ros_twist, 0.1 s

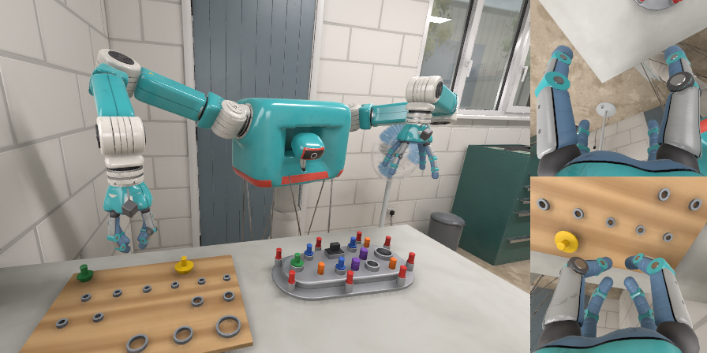R 289 -584 977, 0 0 -100, -72 -70 0, 26, tips 0 -20 123, 20 0 123, 0 19 123, -20 0 123. L 412 122 1093, 0 0 -100, 0 -100 0, 126, tips 0 73 123, 73 0 123, 0 -73 123, -73 0 123. Base. Camera 812 -593 1253, -83 49 -27, 50 86 4

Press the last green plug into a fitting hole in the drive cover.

right_twist: {linear: {x: -0.101, y: -0.211, z: -0.014}, angular: {x: 0.00, y: 0.00, z: 0.00}}
right_gripper: {position: 0.026}
right_thumb: {thumb_x: 0.000, thumb_y: 0.000, thumb_z: 0.000}
right_index: {index_x: 0.000, index_y: 0.000, index_z: 0.000}
right_middle: {middle_x: 0.000, middle_y: 0.000, middle_z: 0.000}
right_ring: {ring_x: 0.000, ring_y: 0.000, ring_z: 0.000}
left_twist: {linear: {x: 0.000, y: 0.000, z: 0.000}, angular: {x: 0.00, y: 0.00, z: 0.00}}
left_gripper: {position: 0.126}
left_thumb: {thumb_x: 0.000, thumb_y: 0.000, thumb_z: 0.000}
left_index: {index_x: 0.000, index_y: 0.000, index_z: 0.000}
left_middle: {middle_x: 0.000, middle_y: 0.000, middle_z: 0.000}
left_ring: {ring_x: 0.000, ring_y: 0.000, ring_z: 0.000}
cmd_vel: {linear: {x: 0.000, y: 0.000}, angular: {z: 0.00}}
